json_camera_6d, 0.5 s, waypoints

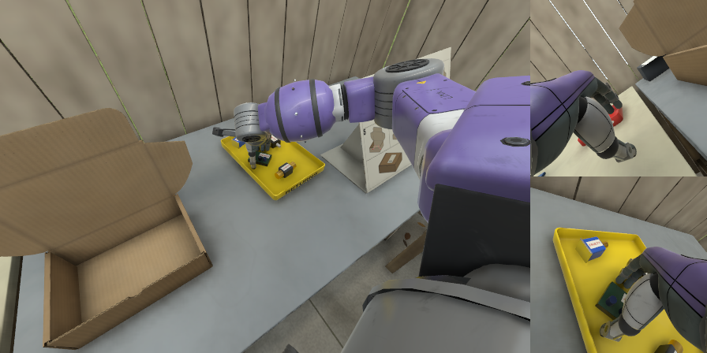R -27 -66 685, 0 66 75, 19 -73 65, 68, tips 15 6 124, 21 88 126, 4 88 125, -12 90 122. L -465 338 268, -27 17 95, 39 92 -5, 60, tips 15 -9 124, 22 -84 126, 4 -84 125, -13 -85 122. Base. Head -46 48. Camera 1266, 0 -67 -75
{"right": {"position": [-0.027, -0.066, 0.685], "rotation": [-0.981, -0.143, 0.131, 0.194, -0.733, 0.652], "gripper": 0.068, "thumb": [0.015, 0.006, 0.124], "index": [0.021, 0.088, 0.126], "middle": [0.004, 0.088, 0.125], "ring": [-0.012, 0.090, 0.122]}, "left": {"position": [-0.465, 0.338, 0.268], "rotation": [0.882, -0.352, 0.312, 0.386, 0.921, -0.054], "gripper": 0.060, "thumb": [0.015, -0.009, 0.124], "index": [0.022, -0.084, 0.126], "middle": [0.004, -0.084, 0.125], "ring": [-0.013, -0.085, 0.122]}, "base": [0.000, 0.000, 0.000], "head": [-0.805, 0.843]}

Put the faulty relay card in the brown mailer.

{"right": {"position": [-0.027, -0.066, 0.685], "rotation": [-0.981, -0.142, 0.130, 0.193, -0.733, 0.652], "gripper": 0.056, "thumb": [0.015, 0.013, 0.124], "index": [0.021, 0.083, 0.126], "middle": [0.004, 0.082, 0.125], "ring": [-0.012, 0.084, 0.122]}, "left": {"position": [-0.465, 0.338, 0.268], "rotation": [0.882, -0.352, 0.312, 0.386, 0.921, -0.054], "gripper": 0.061, "thumb": [0.015, -0.009, 0.124], "index": [0.022, -0.085, 0.126], "middle": [0.004, -0.084, 0.125], "ring": [-0.013, -0.086, 0.122]}, "base": [0.000, 0.000, 0.000], "head": [-0.804, 0.843]}
